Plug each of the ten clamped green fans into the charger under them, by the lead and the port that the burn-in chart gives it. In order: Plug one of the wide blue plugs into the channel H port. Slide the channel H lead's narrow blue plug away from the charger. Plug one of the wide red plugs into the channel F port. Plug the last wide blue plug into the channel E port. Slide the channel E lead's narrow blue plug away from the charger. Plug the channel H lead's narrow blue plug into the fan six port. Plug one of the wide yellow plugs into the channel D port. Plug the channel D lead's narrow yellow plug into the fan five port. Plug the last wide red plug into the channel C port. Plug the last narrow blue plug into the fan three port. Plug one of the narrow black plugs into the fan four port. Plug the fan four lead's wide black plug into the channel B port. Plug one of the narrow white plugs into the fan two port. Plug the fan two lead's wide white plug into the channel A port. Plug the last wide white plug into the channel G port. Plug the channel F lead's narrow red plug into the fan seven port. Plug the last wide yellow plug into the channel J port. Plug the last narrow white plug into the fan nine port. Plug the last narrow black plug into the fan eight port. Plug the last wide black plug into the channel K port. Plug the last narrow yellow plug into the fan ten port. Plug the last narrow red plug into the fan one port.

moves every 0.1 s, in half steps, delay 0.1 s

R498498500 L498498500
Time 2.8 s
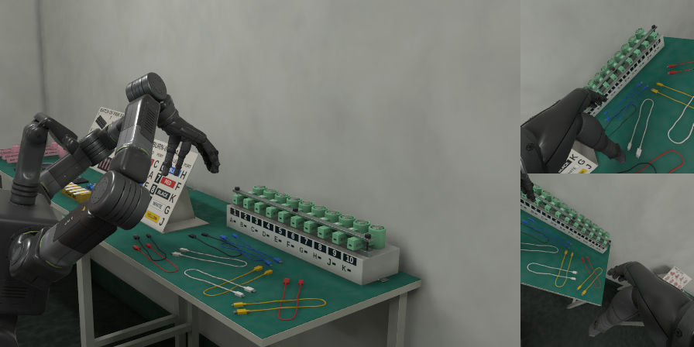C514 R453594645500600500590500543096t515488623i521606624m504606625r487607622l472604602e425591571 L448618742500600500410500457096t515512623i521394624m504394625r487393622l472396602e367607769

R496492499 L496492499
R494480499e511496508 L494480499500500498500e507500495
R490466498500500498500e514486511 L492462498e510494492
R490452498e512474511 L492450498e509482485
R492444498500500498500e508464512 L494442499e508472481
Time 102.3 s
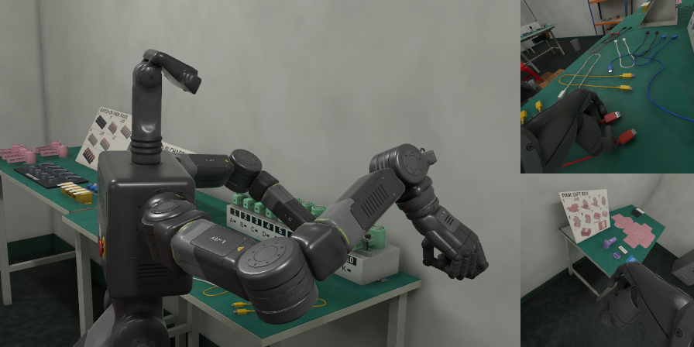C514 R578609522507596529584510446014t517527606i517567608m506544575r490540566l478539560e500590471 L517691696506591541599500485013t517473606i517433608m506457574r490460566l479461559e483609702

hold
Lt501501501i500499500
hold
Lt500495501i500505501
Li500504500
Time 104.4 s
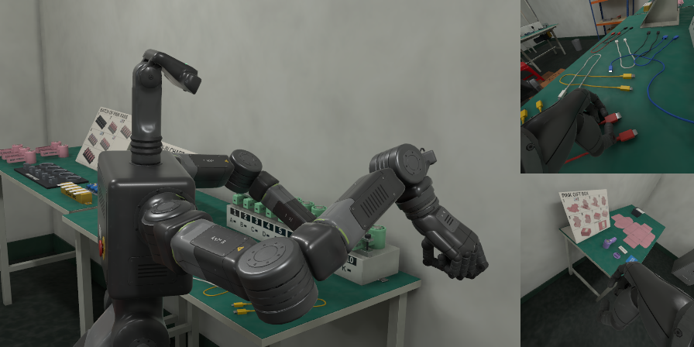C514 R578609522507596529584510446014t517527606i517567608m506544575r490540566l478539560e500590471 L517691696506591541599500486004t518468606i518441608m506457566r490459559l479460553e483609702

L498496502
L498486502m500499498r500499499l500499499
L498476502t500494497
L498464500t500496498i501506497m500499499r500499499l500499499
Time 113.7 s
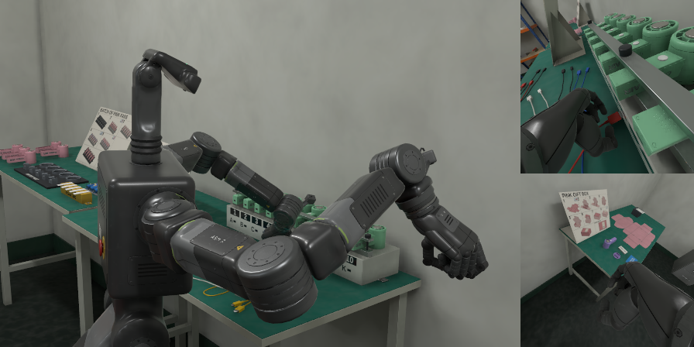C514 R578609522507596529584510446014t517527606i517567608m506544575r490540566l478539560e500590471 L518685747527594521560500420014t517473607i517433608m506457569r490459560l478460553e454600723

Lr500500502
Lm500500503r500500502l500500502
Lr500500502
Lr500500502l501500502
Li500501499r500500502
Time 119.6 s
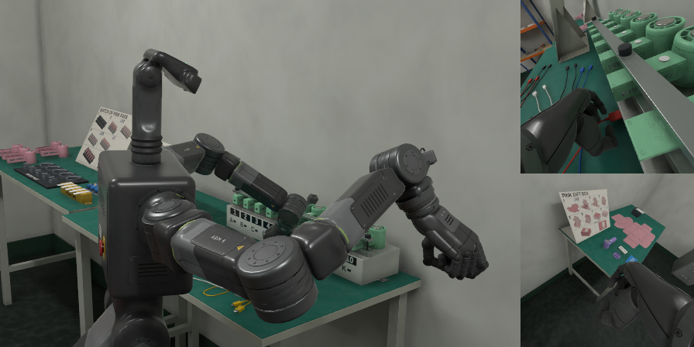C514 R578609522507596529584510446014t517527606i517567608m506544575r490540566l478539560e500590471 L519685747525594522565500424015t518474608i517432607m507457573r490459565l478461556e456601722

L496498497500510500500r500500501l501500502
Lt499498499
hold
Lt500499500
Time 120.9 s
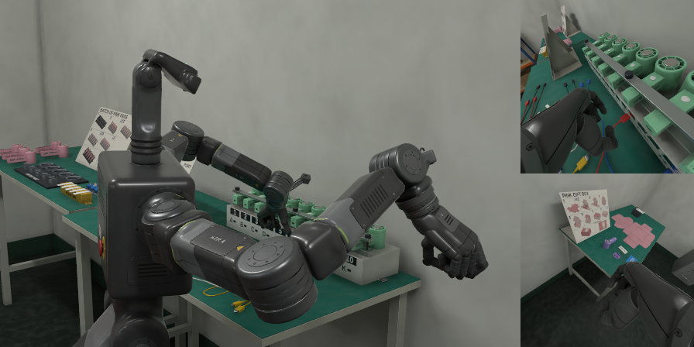C514 R578609522507596529584510446014t517527606i517567608m506544575r490540566l478539560e500590471 L515664741530594513544498410014t517473607i517433608m507456574r490460566l479461559e440592727

L503388476494552501500
L503388476494552501500e443480501
L503388476495552503500
L503386476495552503500
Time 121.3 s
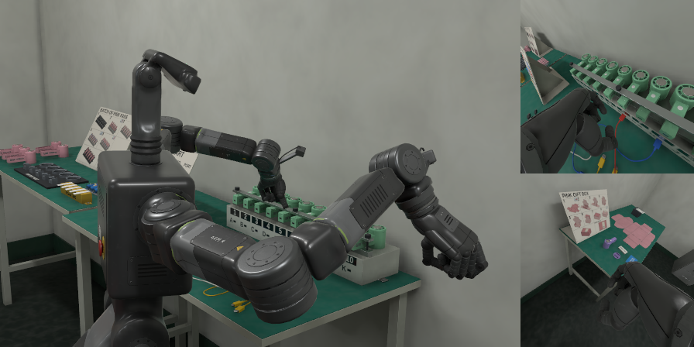C514 R578609522507596529584510446014t517527606i517567608m506544575r490540566l478539560e500590471 L516643736531595498511494401014t517473607i517433608m507456574r490460566l479461559e427588728

L503390476495552503500
L505390476495552503500
L504400478495546503500
L503420482497536504500
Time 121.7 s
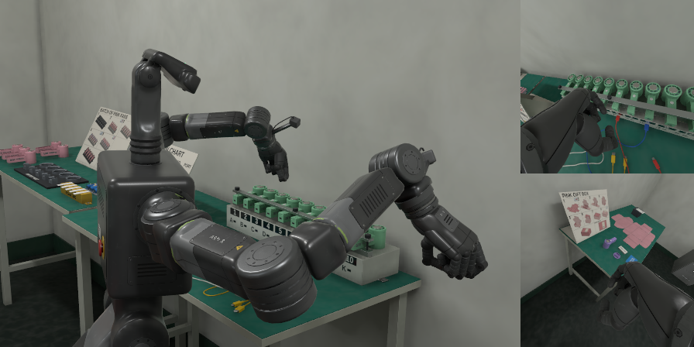C514 R578609522507596529584510446014t517527606i517567608m506544575r490540566l478539560e500590471 L517621731526595485477491403014t517473607i517433608m507456574r490460566l479461559e420585728

L500446488498524502500
L501474494500512500500
L500492500500504500500
hold
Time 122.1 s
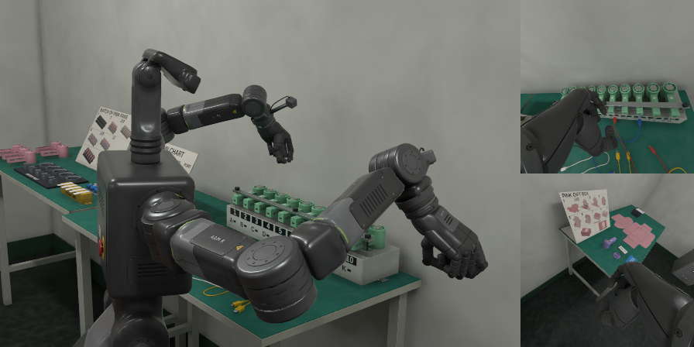C514 R578609522507596529584510446014t517527606i517567608m506544575r490540566l478539560e500590471 L517610728522595480460490409014t517473607i517433608m507456574r490460566l479461559e420583728

hold
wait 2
L500500498
L500502498
hold
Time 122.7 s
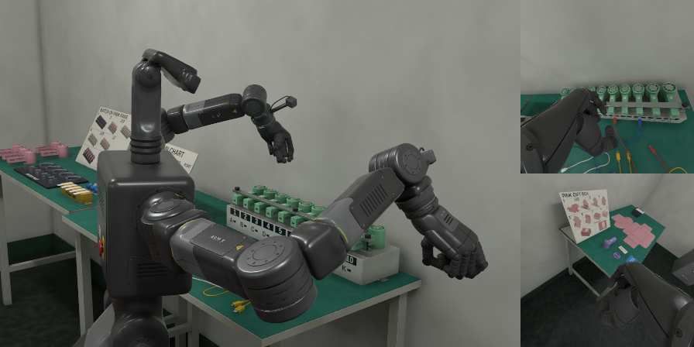C514 R578609522507596529584510446014t517527606i517567608m506544575r490540566l478539560e500590471 L517610728522595479459490409014t517473607i517433608m507456574r490460566l479461559e421583728

L500500500
hold
L500498500
hold
B500503503
B499510507
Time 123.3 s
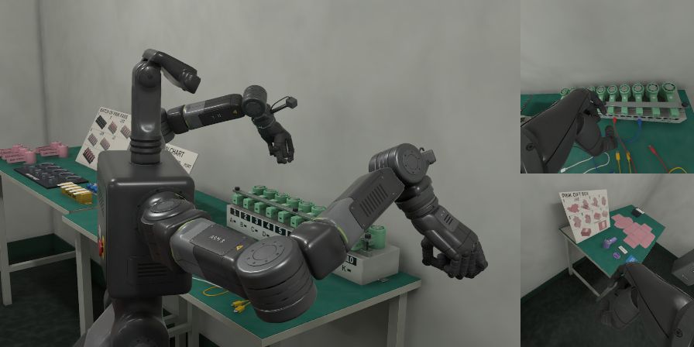C514 R578609522507596529584510446014t517527606i517567608m506544575r490540566l478539560e500590471 L517610728522595480459490409014t517473607i517433608m507456574r490460566l479461559e421583728

B499517513
B498524518
B498531523
B497538528
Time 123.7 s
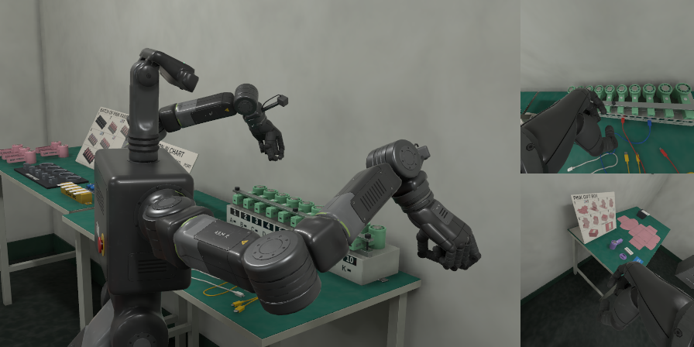C514 R578609535505596529586510450014t517527606i517567608m506544575r490540566l478539560e502590479 L509610738522596481463490408014t517473607i517433608m507456574r490460566l479461559e414583733

B496545533
B496549536
B495555540
B495558543
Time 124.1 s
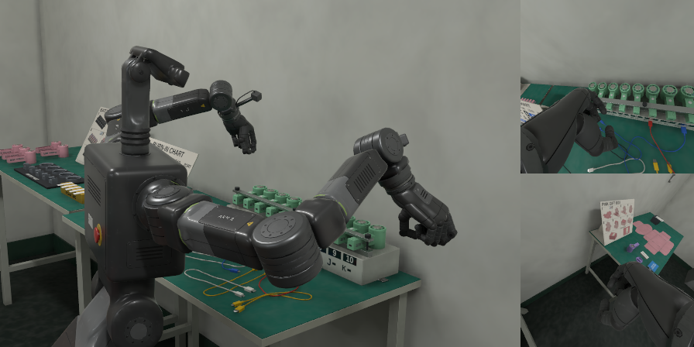C514 R576609567503596529590510458014t517527606i517567608m506544575r490540566l478539560e505590502 L487610762524596483472490404014t517473607i517433608m507456574r490460566l479461559e395583747

B494562547
B493566550
B493567550
B493569552
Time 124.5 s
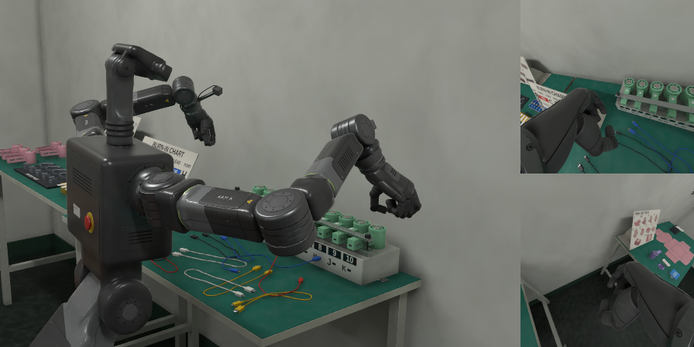C514 R568609610498596529595510471014t517527606i517567608m506544575r490540566l478539560e506590535 L453610792526596486485490402014t517473607i517433608m507456574r490460566l479461559e365583763

B493571553
B493570552
B493569551
B493568551
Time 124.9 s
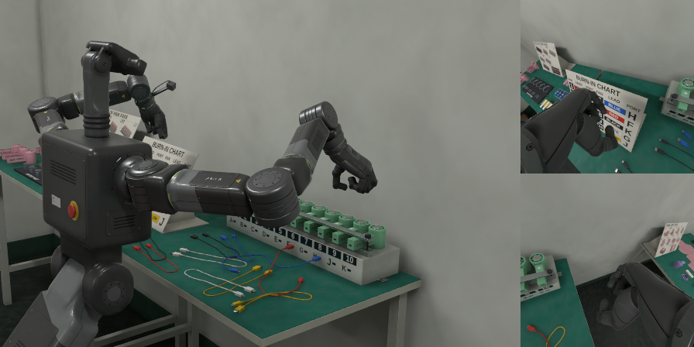C514 R551609657494596529598510486014t517527606i517567608m506544575r490540566l478539560e502590573 L411610819528595490500490401014t517473607i517433608m507456574r490460566l479461559e328583777

B493566550
B493563548
B494559544
B495556541
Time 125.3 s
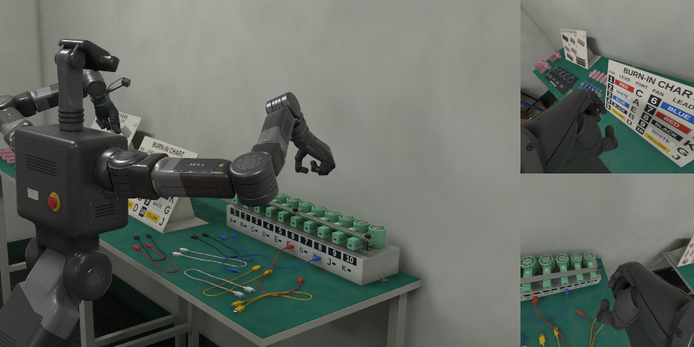C514 R530609697490596527599510500014t517527606i517567608m506544575r490540566l478539560e493590608 L368610838529595494514489402014t517473607i517433608m507456574r490460566l479461559e291583785

B496549536
B496545533
B497538529
B497532524
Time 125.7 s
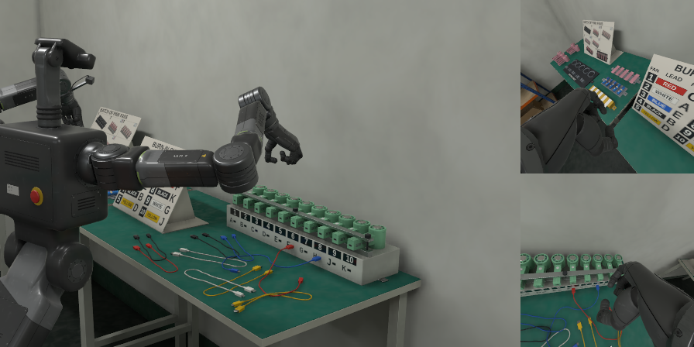C514 R510609725488596526599510510014t517527606i517567608m506544575r490540566l478539560e482590634 L335610848530595497524489404014t517473607i517433608m507456574r490460566l479461559e263583788

B498525519
B499518513
B500511508
hold
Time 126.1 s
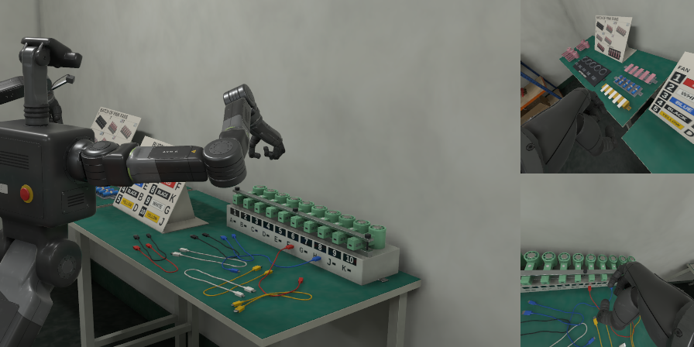C514 R500609737486596526598510515014t517527606i517567608m506544575r490540566l478539560e475590647 L318610852530595499529490405014t517473607i517433608m507456574r490460566l479461559e247583788

hold
hold
hold
hold
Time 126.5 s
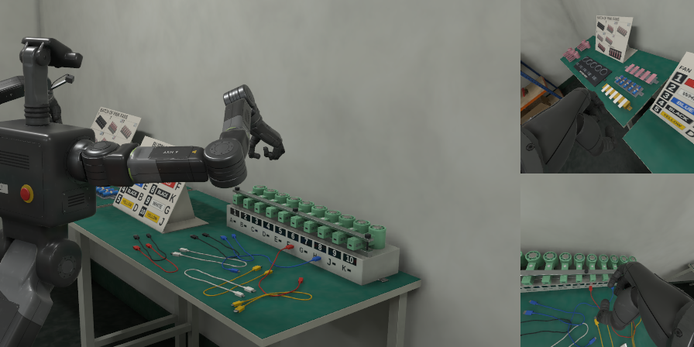C514 R500609738486596526598510515014t517527606i517567608m506544575r490540566l478539560e475590648 L318610852530595499529490405014t517473607i517433608m507456574r490460566l479461559e246583788

R489514512500498500500
R483534525500494498500
R473560544500490498500
R467574555501488496500
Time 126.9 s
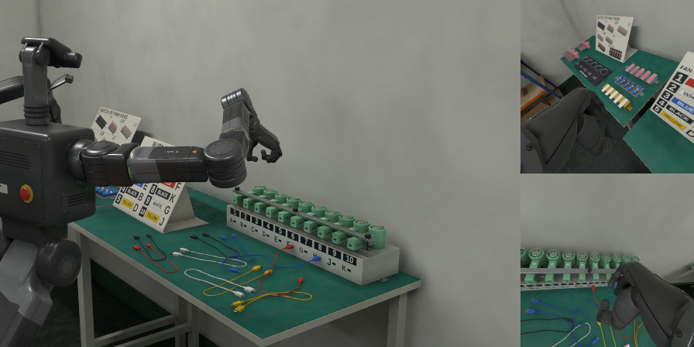C514 R498613741486596526598510517014t517527606i517567608m506544575r490540566l478539560e475591649 L318610852530595499529490405014t517473607i517433608m507456574r490460566l479461559e246583788

R461582562501488496500
R461586564501488496500
R461584564501486496500
R461584562501486496500
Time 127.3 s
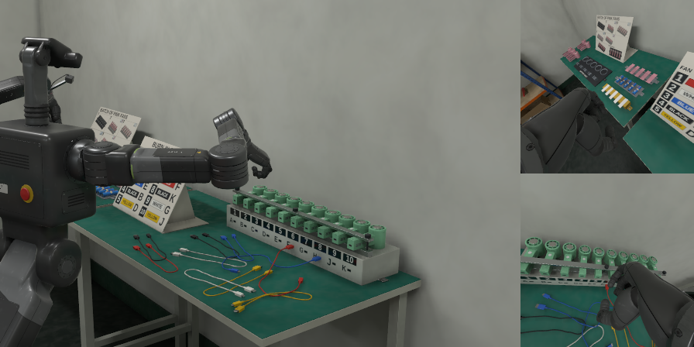C514 R491630753486596524596507525014t517527606i517567608m506544575r490540566l478539560e477593655 L318610852530595499529490405014t517473607i517433608m507456574r490460566l479461559e246583788

R461584562503486496500
R461584562503488496500e506520554
R462584560503488496500
R462582560503488496500
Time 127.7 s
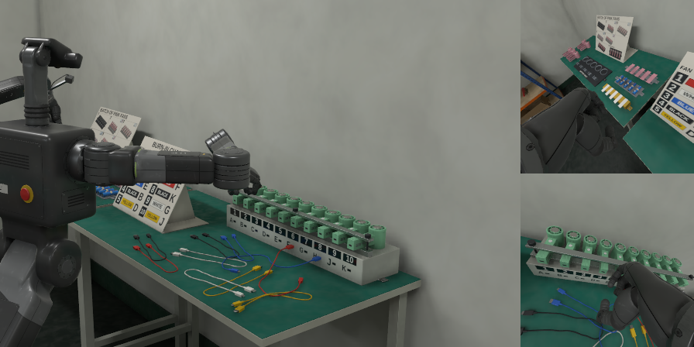C514 R483647765486596524594505534014t517527606i517567608m506544575r490540566l478539560e478598665 L318610852530595499529490405014t517473607i517433608m507456574r490460566l479461559e246584788

R462584560503486496500
R461584562503486496500
R464580556503488496500
R468576551503490496500
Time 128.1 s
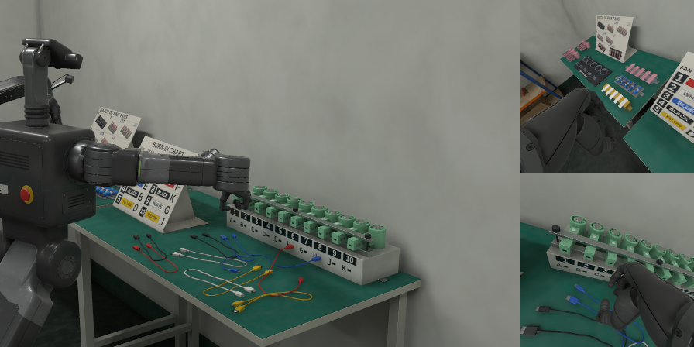C514 R476663777486596524590502543014t517527606i517567608m506544575r490540566l478539560e478604676 L318610852530595499529490405014t517473607i517433608m507456574r490460566l479461559e246584788

R474570540503492496500
R477566532502494498500
R488554518502496498500
R495540507
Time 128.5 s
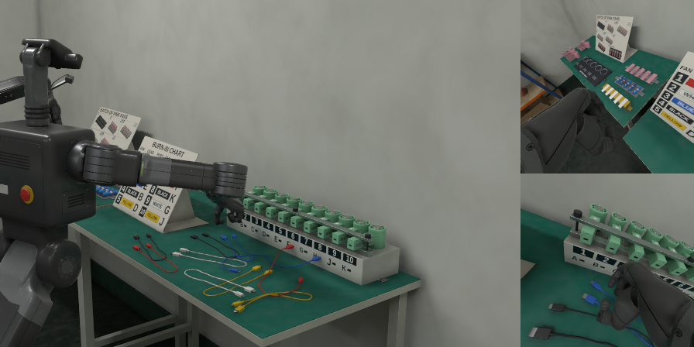C514 R470677785486596524588501547014t517527606i517567608m506544575r490540566l478539560e476611686 L318610852530595499529490405014t517473607i517433608m507456574r490460566l479461559e246584788

R500518500
R498506498500500500500
hold
hold
hold
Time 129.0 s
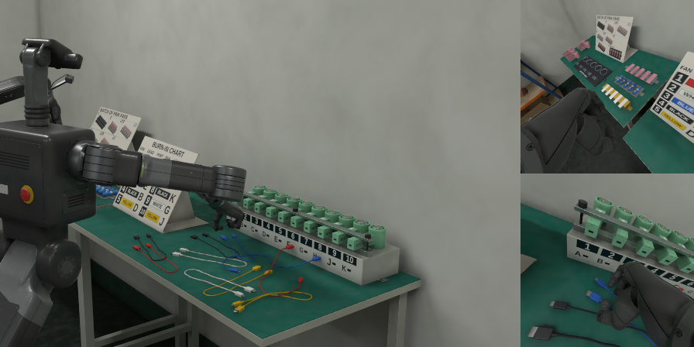C514 R470681785487596524588500548014t517527606i517567608m506544575r490540566l478539560e475614688 L318610852530595499529490405014t517473607i517433608m507456574r490460566l479461559e246584788

hold
hold
R501496496
hold
R501496496
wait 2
R500508498500512500500
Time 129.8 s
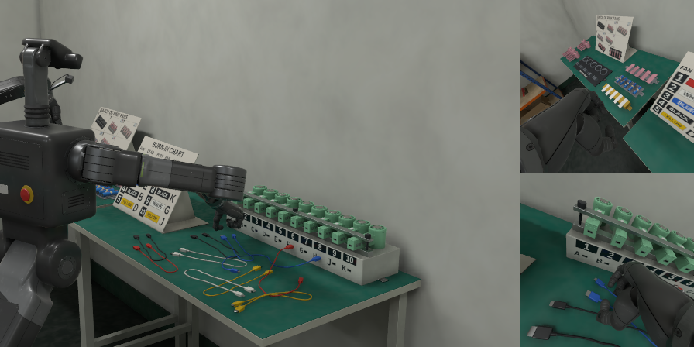C514 R470681785487596524588500548014t517527606i517567608m506544575r490540566l478539560e475614687 L318610852530595499529490405014t517473607i517433608m507456574r490460566l479461559e246584788

R498520498500524500500
R496536497500534500500
R496542497500538500500
R496538497500530500500
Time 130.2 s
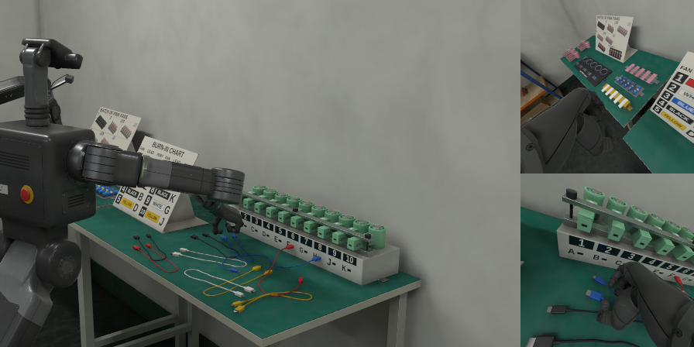C514 R470687785492596526596500530014t517527606i517567608m506544575r490540566l478539560e473618692 L318610852530595499529490405014t517473607i517433608m507456574r490460566l479461559e246584788

R498530500500512500500
R497518504500484500500
R496510507500464500500
R498502508502466498500
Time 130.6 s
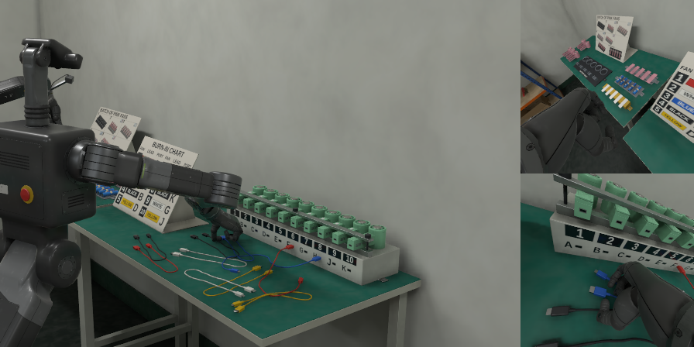C514 R469691786491596526595500530014t517527606i517567608m506544575r490540566l478539560e471620694 L318610852530595499529490405014t517473607i517433608m507456574r490460566l479461559e246584788

R499504504502478500500
R500504500500492500500
hold
hold
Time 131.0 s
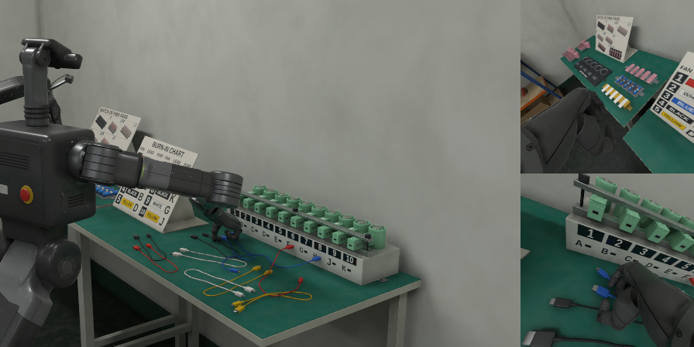C514 R469691787488596525590500543014t517527606i517567608m506544575r490540566l478539560e472619691 L318610852530595499529490405014t517473607i517433608m507456574r490460566l479461559e246584788

Rt500500501
Rt500503501i500497500
Rt500505500i500495500
hold
R500504498t500504500i500495500
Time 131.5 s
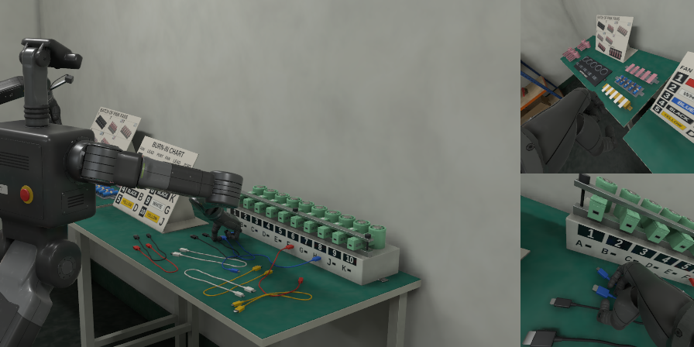C514 R469691787488596525590500543012t517528606i517565608m506544575r490540566l478539560e472619692 L318610852530595499529490405014t517473607i517433608m507456574r490460566l479461559e246584788

Ri501495500
Ri501495500
Rt500503500i501495500
Rt500501500i500499500
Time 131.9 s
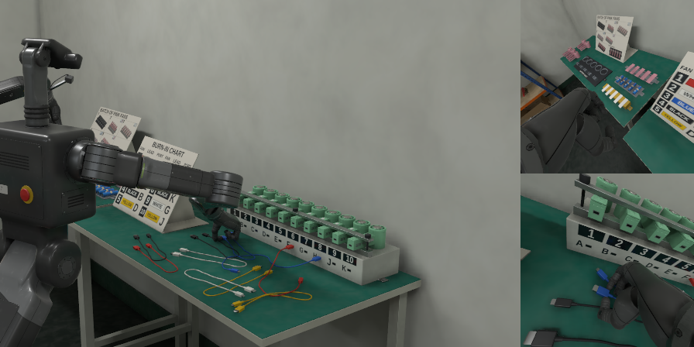C514 R469691787488596525590500543006t518531606i518560608m506544575r490540566l478539560e472619692 L318610852530595499529490405014t517473607i517433608m507456574r490460566l479461559e246584788

Rt500503499i500496498m500500499l501500499
Rt501506498i501494497m500500497r500500497l501500497
Rt500507497i501492496
Rm500500497r500500497
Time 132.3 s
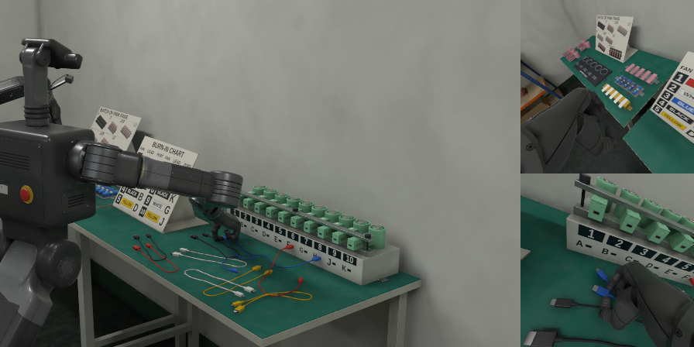C514 R469691787488596525590500543004t518532606i518559608m506544573r490540565l479539559e472619692 L318610852530595499529490405014t517473607i517433608m507456574r490460566l479461559e246584788

Rt500507497m500500497r500500497l501501497
Rm500500497
Rm500500497r500500497
Rm500500497r500501497l500500498
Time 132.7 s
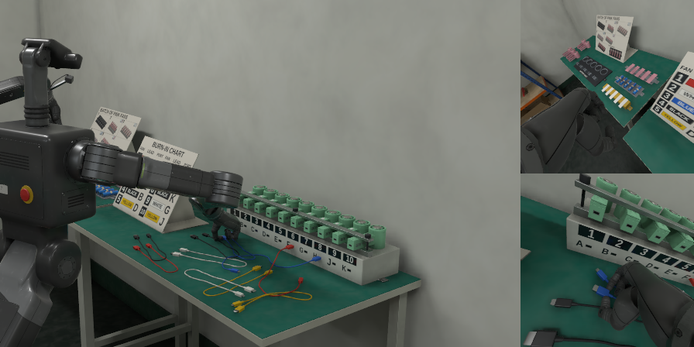C514 R469691787488596525590500543004t518532606i518559608m506544569r490540561l479540555e472619692 L318610852530595499529490405014t517473607i517433608m507456574r490460566l479461559e246584788

R501502496
R501498496m500500497r500501497l500500498
R501490496e500490500
R500480498i502491496m500500497r500501498l500501499e502484498
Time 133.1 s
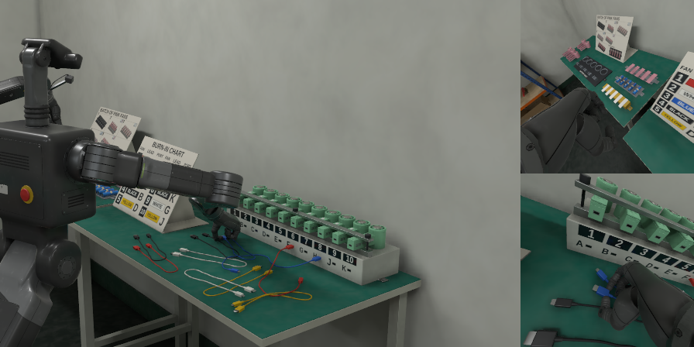C514 R469691787488596525590500543004t518533606i518559608m507544566r490541558l479540553e472619692 L318610852530595499529490405014t517473607i517433608m507456574r490460566l479461559e246584788

R500468498t500505498i501493497m500501498l500501499
R500460498t500503499i501495498r500502499
R500454498m500500501r500501501l500501500
R500460498l500500501
